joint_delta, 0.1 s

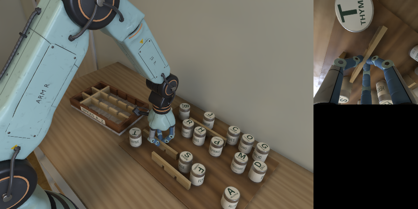R joints -1 31 114 0 30 1, 451 6 43, 1 0 -100, 100 0 1, 3, tips 0 -15 146, 6 5 145, -4 5 145. Torso joints 317. Base. Camera 26 -410 678, 54 57 -62, 73 -69 1

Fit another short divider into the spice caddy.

R500491500500509500523t500528482i472483475m527481473
